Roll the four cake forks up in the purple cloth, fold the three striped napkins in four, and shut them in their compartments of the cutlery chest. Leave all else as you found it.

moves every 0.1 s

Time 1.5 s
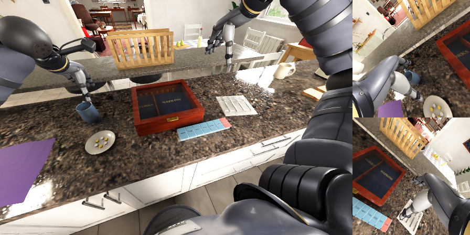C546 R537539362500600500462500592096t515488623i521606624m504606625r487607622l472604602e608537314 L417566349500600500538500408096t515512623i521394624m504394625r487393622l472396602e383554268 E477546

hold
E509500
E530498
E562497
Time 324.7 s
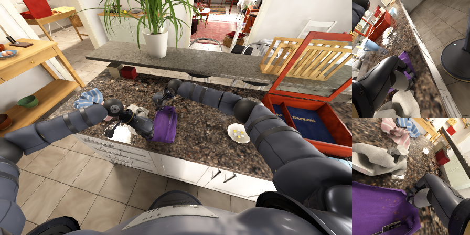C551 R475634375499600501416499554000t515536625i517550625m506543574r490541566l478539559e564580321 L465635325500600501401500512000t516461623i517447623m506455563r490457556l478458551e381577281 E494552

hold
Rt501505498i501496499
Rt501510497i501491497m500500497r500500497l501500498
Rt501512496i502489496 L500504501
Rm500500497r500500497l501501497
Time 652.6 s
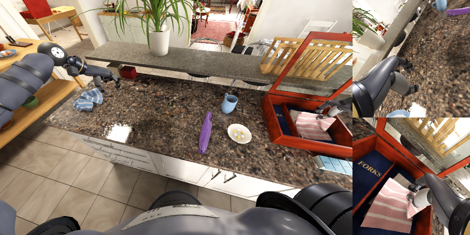C552 R683619345500600500525500597000t516542623i523556625m506555624r490543556l478542551e637555255 L420595371501600501425502434042t515482624i524425626m507425625r490460566l479461560e378561282 E494552

R502509509
R502509509
R502509508
R502507507
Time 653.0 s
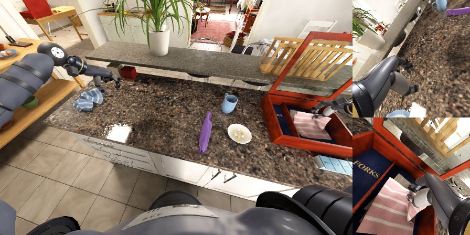C552 R684623348500600500525500597000t516542623i523556625m506555624r490543556l478542551e636550263 L420595371501600501425502434042t515482624i524425626m507425625r490460566l479461560e378561282 E494552

R501505505
R500502503
hold
R500500500
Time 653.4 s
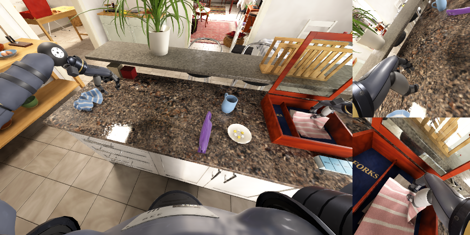C552 R684624350500600500525500597000t516542623i523556625m506555624r490543556l478542551e635550266 L420595371501600501425502434042t515482624i524425626m507425625r490460566l479461560e378561282 E494552

R500500500
hold
Rt501511496i499493498m500495498
Rt500504498i500498499m500500499r500499502l500499501
Rt500490501i501508501m501510501r500499503l501498505
Rt499481502i501516501m501516501r500498508l501497506
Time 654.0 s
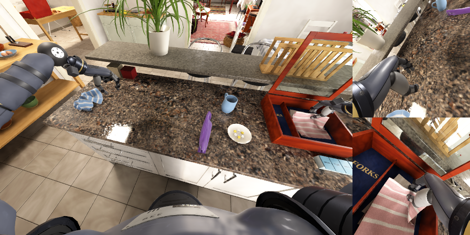C552 R684624350500600500525500597001t516541622i523557625m506557624r490542557l478541552e635550266 L420595371501600501425502434042t515482624i524425626m507425625r490460566l479461560e378561282 E494552

Rt499478502i500516501m501515502r500499505l501498507
Rt499486501i500510500m500509501
Rr500500502l500500502
Rt500499500l500500501
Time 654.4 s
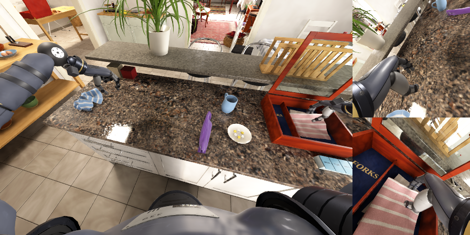C552 R684624350500600500525500597036t515521624i524572625m506572626r490541563l479539559e635550266 L420595371501600501425502434042t515482624i524425626m507425625r490460566l479461560e378561282 E494552

Rr500500502
Rr500500502
hold
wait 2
R501500502
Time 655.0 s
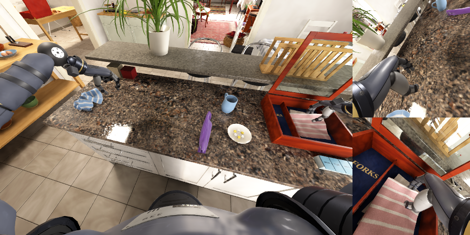C552 R684624350500600500525500597036t515521624i524573625m506573626r490541566l479539559e635550266 L420595371501600501425502434042t515482624i524425626m507425625r490460566l479461560e378561282 E494552

R502500505e499503506
R502500506e498504508
R502501505e498503508
R501500506e498502509
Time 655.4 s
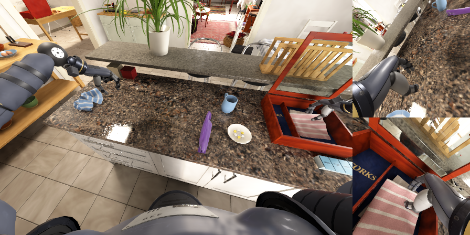C552 R685625352500600500525500597036t515521624i524573625m506573626r490541566l479539559e634552269 L420595371501600501425502434042t515482624i524425626m507425625r490460566l479461560e378561282 E494552

R501500506e497502509
R501501506e498503509
R502501506e497504510
R502500506e496505509 Le500501499
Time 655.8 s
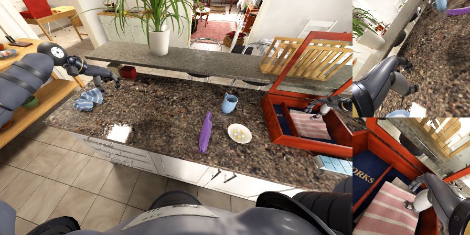C552 R685625355500600500525500597036t515521624i524573625m506573626r490541566l479539559e632553274 L420595371501600501425502434042t515482624i524425626m507425625r490460566l479461560e378561282 E494552

R502500506e495507508
R501501506
R501501505
R501500503
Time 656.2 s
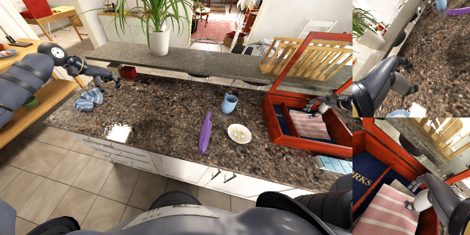C552 R686625357500600500525500597036t515521624i524573625m506573626r490541566l479539559e631556277 L420595371501600501425502434042t515482624i524425626m507425625r490460566l479461560e378561282 E494552

hold
hold
R500493499500501500500t500503500i500497500m500497500 L498500501500498500500t500499500i500501500m500501500
R500485499t501505499m500497499 L495500502500497500500
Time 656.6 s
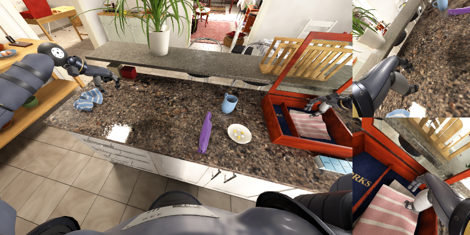C552 R686624357500600500526500597034t515522624i524571625m506571626r490541566l479539559e630555277 L419595371501600501426501433041t515481624i524425626m507425625r490460566l479461560e378561282 E494552

R499476499t500503500i500497500m500497500e505493488 L492501502500495500500e499500499
R498470498t501505499i500497499m500497499e506493486 L491501503500493500500e497497496
R494469496500499500500t500498500i500499500m500500501 L490501503500492500500
R487472495500497500500t500499500m500501500 L490500504500492500500
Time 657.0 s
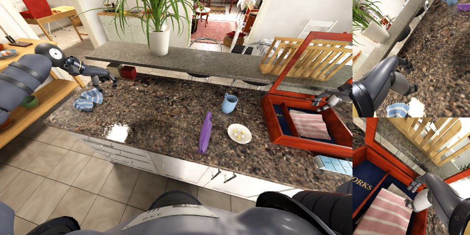C552 R684611356500600500525500597028t515525624i524569625m506569625r490541566l479539559e633551271 L415596373501600501433501426040t515481624i524426626m507426625r490460566l479461560e377560281 E494552

R479478493500496500500m500501500 L490501504500493501500
R473483491500494500500 L490501504500493501500
R471486490500493500500 L490501504500492500500
R471487490499494500500 L490501504500492500500
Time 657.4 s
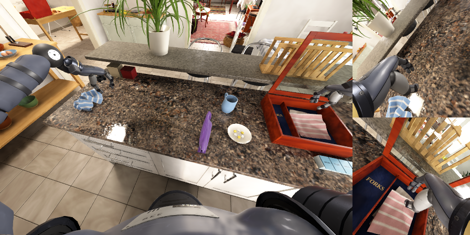C552 R673604353501600500516499599030t515524624i524569625m506569625r490541566l479539559e637552258 L411596375501600500442501419040t515481624i524426626m507426625r490460566l479461560e376560280 E494552

R471487491499494500500 L490501504500492500500
R471486491500493501500 L490501504501493500500
R471486490500493501500 L490501504501493500500
R471487490500494501500 L490501503500492500500
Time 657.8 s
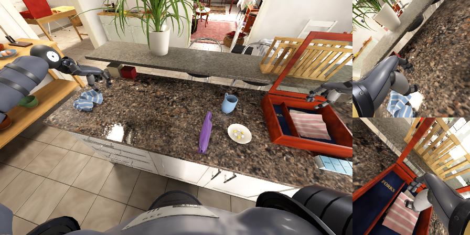C552 R660598349500600500507500600030t515524624i524569625m506569625r490541566l479539559e638555249 L407597376501600501451501413040t515481624i524426626m507426625r490460566l479461560e376560279 E494552

R471487491500494500500 L490501503500492500500
R471487491499493500500 L490501504500493501500
R471486491499493501500 L490502504500493501500
R471486491500494501500 L490502504500492500500
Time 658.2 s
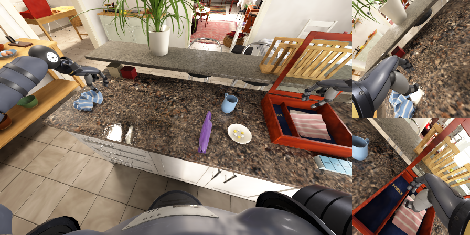C552 R647592345500600500497500600030t515524624i524569625m506569625r490541566l479539559e638558244 L402597378500600501462501408040t515481624i524426626m507426625r490460566l479461560e376559279 E494552

R471487491500494500500e499508492 L490502504500492500500
R471487490500493500500 L491503504500492500500
R471487491500493501500 L491504505500493500500
R471490492499494501500 L491504505500493500500
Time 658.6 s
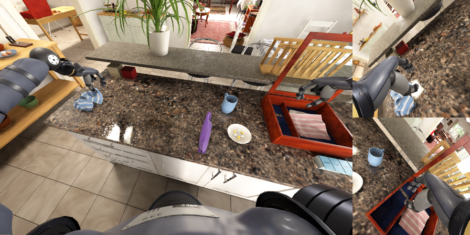C552 R635587341500600500488500599030t515524624i524569625m506569625r490541566l479539559e638561241 L398599380500600501473501404040t515481624i524426626m507426625r490460566l479461560e376560279 E494552

R469493493499493500500 L491503505500492500500
R467496494500492500500 L491504505500492500500
R467498495500492501500 L491504505500493500500
R467500496500492501500 L491504505500493501500
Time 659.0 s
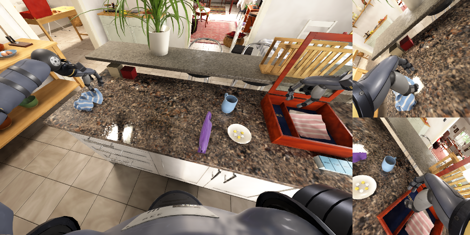C552 R621585338500600500476500597030t515524624i524569625m506569625r490541566l479539559e638561240 L394601382500600501484501401040t515481624i524426626m507426625r490460566l479461560e376560280 E494552

R467500496500492500500 L491504506500492501500
R467500496500492500500 L491504506500492500500
R467500496500492501500e500500505 L491504505500493500500
R467500496500492501500e500500506 L491504504500493500500
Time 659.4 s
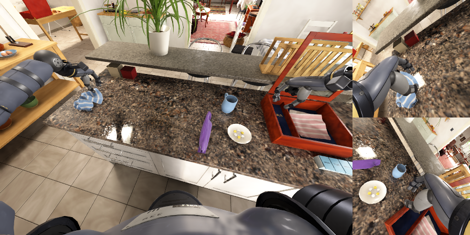C552 R606585337500600500465500594030t515524624i524569625m506569625r490541566l479539559e638560241 L390602385500600500495500400040t515481624i524426626m507426625r490460566l479461560e377560281 E494552

R467499496500492500500e500498508 L491503505501492500500
R467499496500492500500 L491503505501492500500
R467500496500493500500 L491504505500492500500
R467500496500493500500 L491504505500493500500
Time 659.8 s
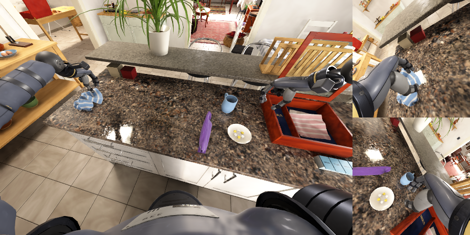C552 R592585335501600500455500589030t515524624i524569625m506569625r490541566l479539559e638558245 L387604387500600501507501400040t515481624i524426626m507426625r490460566l479461560e378561283 E494552

R467500496500492500500 L491504505500493501500
R468500495500492501500 L491504505500492501500
R468500495500492501500 L491504505500492500500
R467500496500492500500 L491504505500493500500
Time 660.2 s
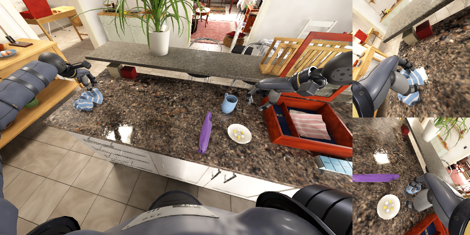C552 R578585333500600500444500583030t515524624i524569625m506569625r490541566l479539559e638555250 L382606389500600501518501402040t515481624i524426626m507426625r490460566l479461560e380561285 E494552

R467500496500492500500 L491504505500493500500
R467500496500492501500 L491505505500492500500
R467500496500492501500 L491506506500492500500
R467500496500493500500 L492508506500493500500
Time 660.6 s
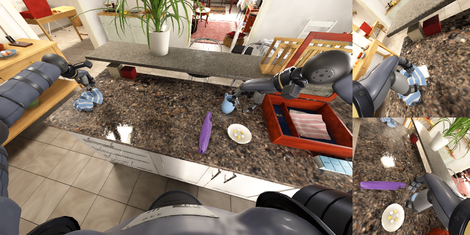C552 R563585332500600500435500576030t515524624i524569625m506569625r490541566l479539559e637550258 L379608392500600501529501404040t515481624i524426626m507426625r490460566l479461560e382561287 E494552

R467500496500493500500 L492510506500492500500
R467499496500492500500e493484522 L492511507500492500500e508500507
R467500495500492500500 L492512507500493500500
R468499496500492500500 L492512507500493501500
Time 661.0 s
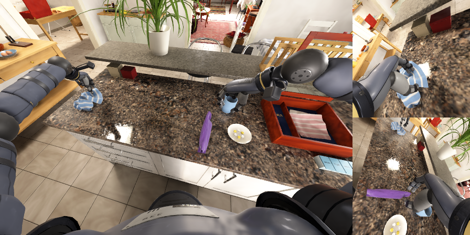C552 R549585330501600500426500568030t515524624i524569625m506569625r490541566l479539559e634543268 L375613395500600500540500408040t515481624i524426626m507426625r490460566l479461560e386562291 E494552

R467500496500492501500 L493514507500492501500
R468500496500493501500 L493513507500492500500
R474500496500494500500 L494510505500494500500
R482500497500496500500 L495507503501496500500
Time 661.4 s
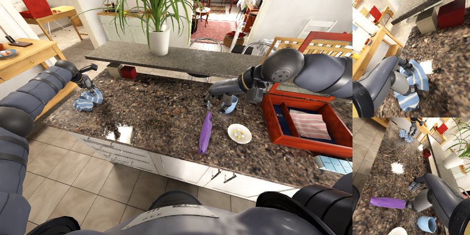C552 R536585328501600500420500560030t515524624i524569625m506569625r490541566l479539559e629538278 L372618397500600500549500413040t515481624i524426626m507426625r490460566l479461560e391564295 E494552

R491500498
R497500499500499501500 L500500500
hold
R501500500
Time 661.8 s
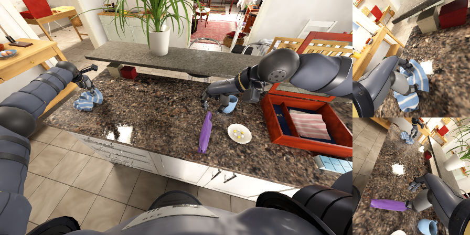C552 R535585328500600500419500559030t515524624i524569625m506569625r490541566l479539559e627537281 L372618398500600501550501413040t515481624i524426626m507426625r490460566l479461560e391564296 E494552

hold
hold
L499509500
L498518501
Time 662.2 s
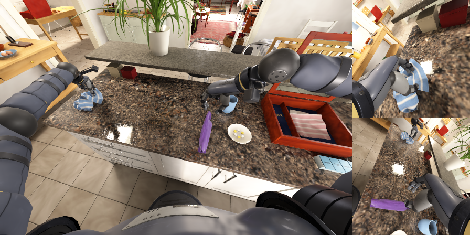C552 R535585328500600500419500559030t515524624i524569625m506569625r490541566l479539559e628538281 L372621398500600501550501413040t515481624i524426626m507426625r490460566l479461560e392565296 E494552

L499522502500501501500
L499519502
L499512501
hold
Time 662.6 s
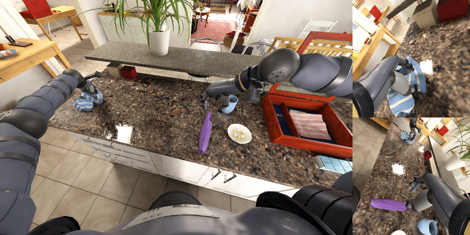C552 R535585328500600500419500559030t515524624i524569625m506569625r490541566l479539559e628538280 L371628398499600501549501413040t515481624i524426626m507426625r490460566l479461560e395568297 E494552

hold
hold
L500501500
L500504500
L501506500
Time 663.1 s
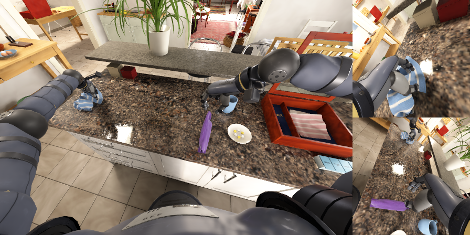C552 R535585328500600500419500559030t515524624i524569625m506569625r490541566l479539559e628538280 L371628398499600501549502413040t515481624i524426626m507426625r490460566l479461560e395569297 E494552

L501507500
L501507500
L500507500500501499500
L500506500
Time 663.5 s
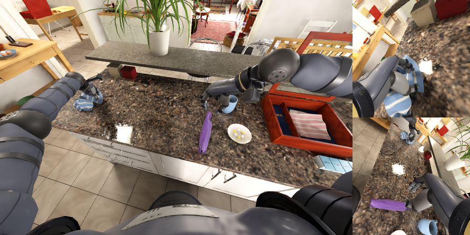C552 R535585328500600500419500559030t515524624i524569625m506569625r490541566l479539559e628538280 L372631398499600501548501413040t515481624i524426626m507426625r490460566l479461560e396570298 E494552

L500504500500500500500
hold
hold
hold
L500502499
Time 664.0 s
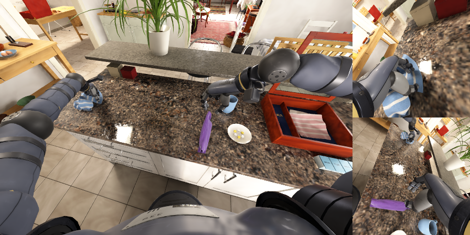C552 R535585328500600500419500559030t515524624i524569625m506569625r490541566l479539559e628538280 L372633398499600501548501413040t515481624i524426626m507426625r490460566l479461560e397571298 E494552

L500504500
L500506500
L500506500
L500505500
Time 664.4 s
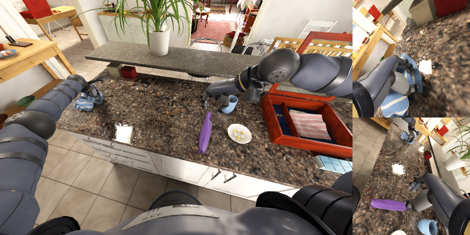C552 R535585328500600500419500559030t515524624i524569625m506569625r490541566l479539559e628538280 L372634398499600501548501412040t515481624i524426626m507426625r490460566l479461560e398572299 E494552

L500505500
hold
L499506500
L499507500i500499499
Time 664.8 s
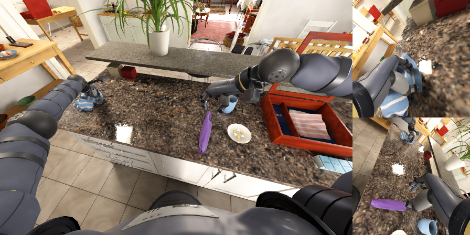C551 R535585328500600500419500559030t515524624i524569625m506569625r490541566l479539559e627538281 L371635399500600501548501413040t515481624i524426626m507426625r490460566l479461560e398572300 E494552

hold
hold
L499508500t501500501
Li500500501
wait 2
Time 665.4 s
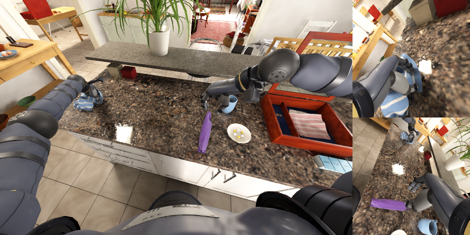C551 R535585328500600500419500559030t515524624i524569625m506569625r490541566l479539559e627538281 L371634399500600501548501412040t515480625i524425626m507426625r490460566l479461560e399572300 E494552

Li500501500
L499508500
Lt501501500
hold
Lt501495500i500506500m500505500
Lt500496500
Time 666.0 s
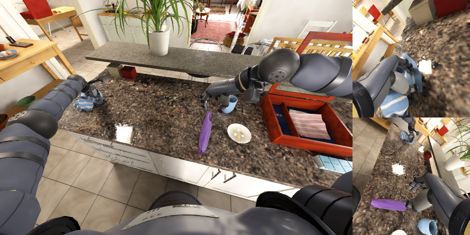C551 R535585328500600500419500559030t515524624i524569625m506569625r490541566l479539559e627538281 L371635399500600501548501413039t515480624i524426626m507426625r490460566l479461560e398572300 E494552

Lm500505500
Lt501495500i500506500m500505500
Li500506500m500505500
Lt501495500i500506500m500505500
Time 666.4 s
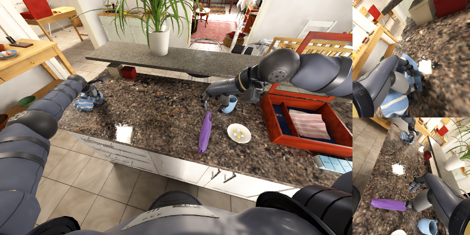C551 R535585328500600500419499559030t515524624i524569625m506569625r490541566l479539559e627538281 L372634399500600501548501413029t514478625i524434626m507433625r490460566l479461560e398572300 E494552

Lt501494500i500506500m500505500
L499507501i500506500m500505500
Lt501494500i500506500m500505500
Lt500493500i500506500m500505500
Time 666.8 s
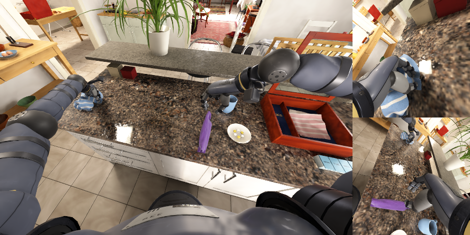C551 R535585328500600500419500559030t515524624i524569625m506569625r490541566l479539559e627538281 L372634399500600501548501413019t514475625i524441626m507439625r490460566l479461560e398572300 E494552

L499508500i500506500m500505500
Lt501493500i500506500m500505500
L498507500t501492499i500507499m500505500
Lt501492500i500507499m500506500
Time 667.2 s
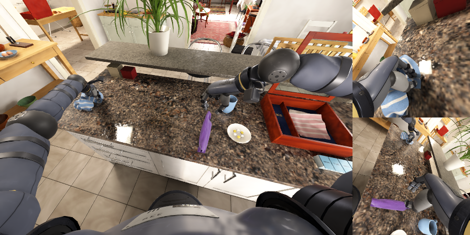C551 R535585328500600500419499559030t515524624i524569625m506569625r490541566l479539559e627538281 L372634399500600501548501413008t514469625i524448626m507445626r490460566l479461560e398572300 E494552

Lt501493500m500506500
L499508500t501493500m500505500
Lt501494498i499502499m499502499
L499508500t501488497i499504499m499505498r500500499l500500499
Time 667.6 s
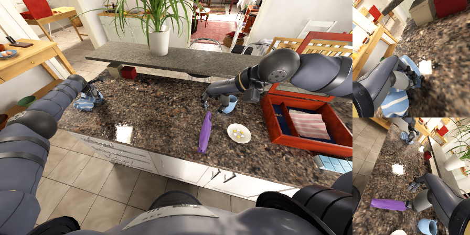C551 R535585328500600500419499559030t515524624i524569625m506569625r490541566l479539559e627538281 L371634399500600501548501413001t514467626i524452625m507449626r490460566l479461560e398572300 E494552

Lt502484495i498506498m499507497r500500497l501500497
hold
Lr500500497
Lm499506497r500500497l501500497
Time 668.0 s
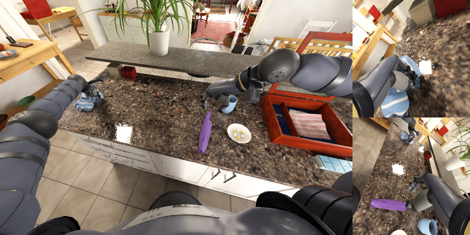C551 R535585328500600500419500559030t515524624i524569625m506569625r490541566l479539559e627538281 L372634399500600501548501413000t513466625i524453625m506450626r490460563l479461557e398572300 E494552

L499508499r500500497
Lr500500497
Lr500500497l500500498
Ll500500498
Lr500499497
Ll500499498
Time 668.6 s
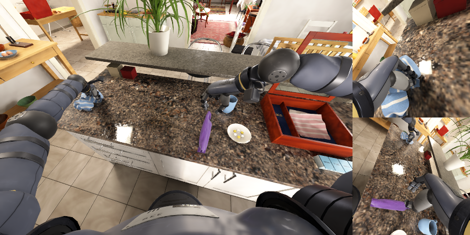C551 R535585328500600500419500559030t515524624i524569625m506569625r490541566l479539559e627538281 L372634399500600501548501413000t513466625i524453625m506450626r491460558l479461553e398572300 E494552

hold
Lr499499499
Ll500499499
Lr499498499
hold
Ll500499500
hold
Lr500499500
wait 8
Lt503482494i497507497m500507496
Lt503481494m500508496
hold
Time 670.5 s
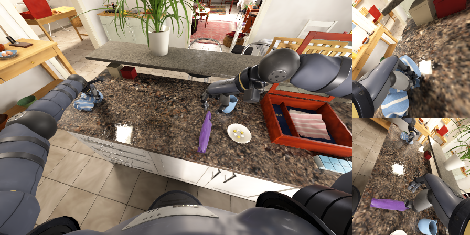C551 R535585328500600500419500559030t515524624i524569625m506569625r490541566l479539559e627538281 L372634399500600501548501413000t513466625i524453625m507450626r490457556l478458551e398572300 E494552

hold
hold
L498506499
L498505499
L498503500
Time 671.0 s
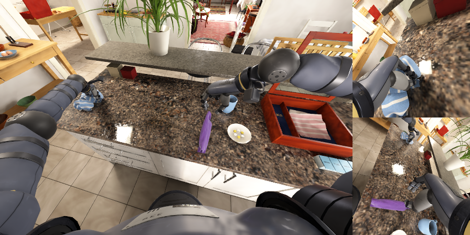C552 R535585328500600500419500559030t515524624i524569625m506569625r490541566l479539559e627538281 L372634399500600501548501412000t513466625i524453624m508450626r490457556l478458551e398572299 E494552

L498501499
L499499499
L499495499
L500491500
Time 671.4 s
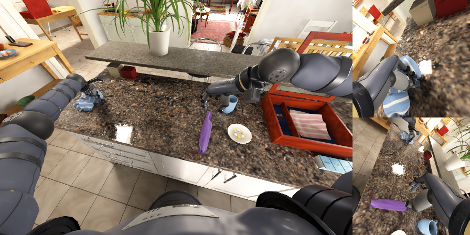C552 R535585328500600500419500559030t515524624i524569625m506569625r490541566l479539559e628538280 L372633398499600501548501413000t513466625i523454624m508450626r490457556l478458551e397571298 E494552

L500488500
L500486500
L500484500
L500484500
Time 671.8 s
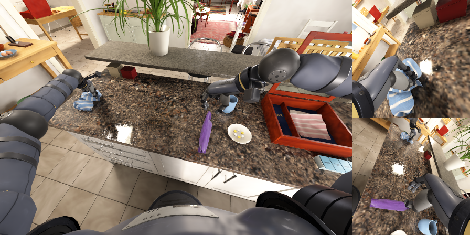C552 R535585328500600500419500559030t515524624i524569625m506569625r490541566l479539559e628537280 L372627398499600501548501412000t513466625i523454624m508450626r490457556l478458551e395569297 E494552

L500490500
hold
hold
L501495499
L502488496500501500500
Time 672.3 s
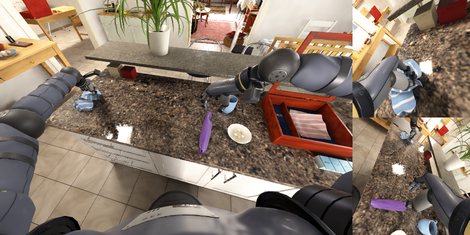C552 R535585328500600500419500559030t515524624i524569625m506569625r490541566l479539559e628537280 L372624398499600501548501413000t513466625i523454624m508450626r490457556l478458551e394568297 E494552

L502481492
L503477490500501500500
L504474490500501500500
L504474491500502499500
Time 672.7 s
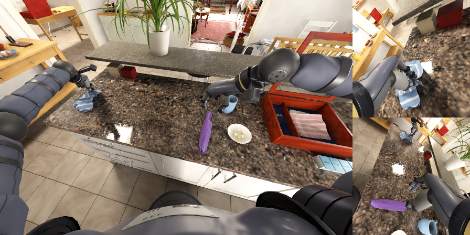C552 R535585328500600500419500559030t515524624i524569625m506569625r490541566l479539559e628538281 L373615395499600501547502412000t513466625i523454624m508450626r490457556l478458551e387564292 E494552

L504474491e488487491
L504475491500501500500
L504475490500502500500
L504475490
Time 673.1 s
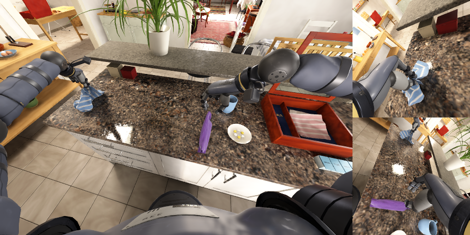C552 R535585328500600500419500559030t515524624i524569625m506569625r490541566l479539559e628538280 L375604390499600502545502411000t513466625i523454624m508450626r490457556l478458551e382560287 E494552

L505474490
L507475491500502500500
L509476490500503500500
L511477490501504500500
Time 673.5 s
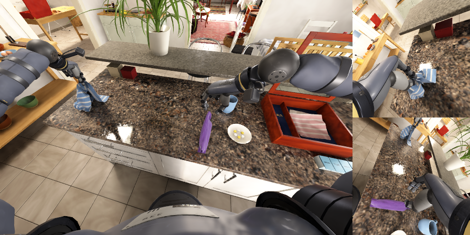C552 R535585328500600500419500559030t515524624i524569625m506569625r490541566l479539559e628538280 L378593386499600502542502409000t513466625i523454624m508450626r490457556l478458551e379556283 E494552

L512478490502504500500
L514478490502504500500
L514478489502504501500e492491491
L514479489502504501500e494491492
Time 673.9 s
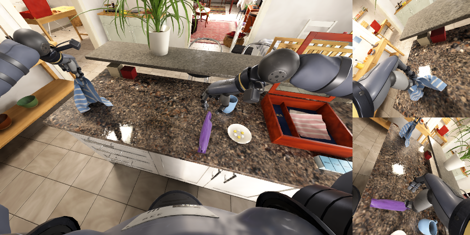C552 R535585328500600500419500559030t515524624i524569625m506569625r490541566l479539559e628538280 L383584382499600505537505407000t513466625i523454624m508450626r490457556l478458551e375553279 E494552

L514478490502504500500e495493492
L514478490502504500500e496495494
L513478490502504500500e496494493
L514479490502504500500
